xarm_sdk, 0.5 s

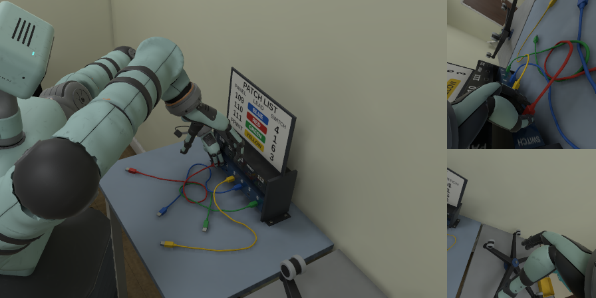R 405 0 1308, 0 0 -100, 100 0 0, 81, tips 13 -10 103, 18 89 104, 3 90 105. L 416 545 842, 28 18 -94, -60 80 -2, 13, tips 15 -27 104, 23 -51 106, 6 -52 105. Base. Camera 420 -664 1824, 1 80 -61, 100 4 8
right.set_servo_cartesian([405.4, -0.1, 1308.3, -179.7, 0.0, 90.0])
right.set_gripper_position(850)
right.move_thumb(12.6, -10.3, 103.3)
right.move_index(17.8, 89.0, 104.3)
right.move_middle(3.4, 89.6, 105.3)
left.set_servo_cartesian([416.2, 545.0, 842.1, -178.8, 19.2, -143.1])
left.set_gripper_position(132)
left.move_thumb(15.3, -26.8, 104.2)
left.move_index(23.1, -51.4, 106.2)
left.move_middle(6.2, -52.4, 105.4)
base.move(0.0, 0.0, 0.0)

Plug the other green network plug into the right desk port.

right.set_servo_cartesian([404.5, -0.5, 1308.8, -179.8, -0.1, 90.0])
left.set_servo_cartesian([366.9, 512.4, 874.7, -179.0, 19.3, -157.9])
left.set_gripper_position(323)
left.move_thumb(13.1, -17.9, 104.2)
left.move_index(21.0, -62.5, 105.2)
left.move_middle(6.1, -60.2, 105.4)
base.move(-0.2, -0.2, 0.0)
